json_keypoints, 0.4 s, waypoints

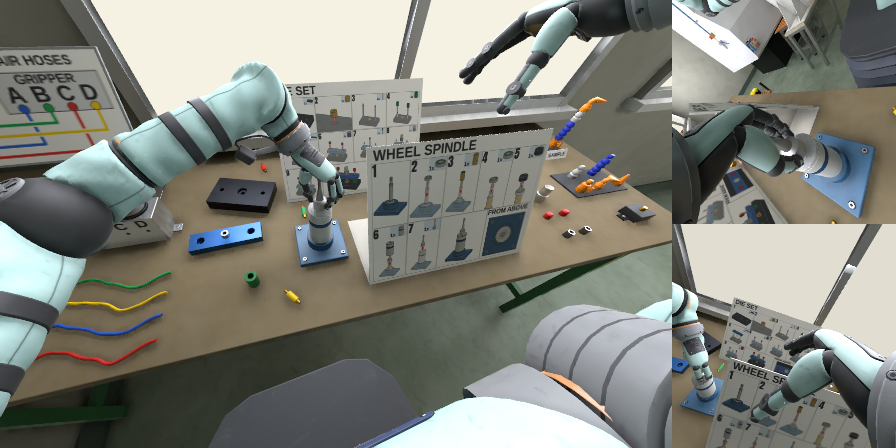R 379 -314 385, 12 46 -88, 97 -26 0, 81, tips 13 -10 103, 18 89 104, 3 90 105. L 458 -117 160, 0 0 -100, 59 81 0, 24, tips 14 -20 104, 21 -57 106, 5 -57 105. Base. Head -19 44. Camera 146 -31 493, 57 -23 -79, -32 -95 5
{"right": {"points": [364.2, -368.9, 491.2, 329.9, -301.2, 385.5, 427.1, -327.0, 385.3], "thumb": [12.7, -10.4, 103.3], "index": [17.8, 89.0, 104.3], "middle": [3.4, 89.6, 105.3]}, "left": {"points": [457.2, -117.6, 280.4, 470.5, -99.7, 160.4, 444.7, -135.2, 160.3], "thumb": [14.3, -20.3, 104.3], "index": [21.0, -57.1, 105.8], "middle": [5.2, -56.7, 104.8]}, "base": [0.0, 0.0, 0.000], "head": [-0.330, 0.763]}

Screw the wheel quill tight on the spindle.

{"right": {"points": [364.3, -367.2, 491.4, 329.9, -299.7, 385.6, 427.2, -325.5, 385.4], "thumb": [12.6, -10.3, 103.3]}, "left": {"points": [457.9, -116.7, 280.8, 453.0, -92.2, 160.9, 462.0, -140.6, 160.7], "thumb": [14.0, -17.9, 104.2], "index": [21.0, -60.1, 105.8], "middle": [5.2, -59.1, 104.9]}, "base": [-0.1, -0.1, 0.000]}
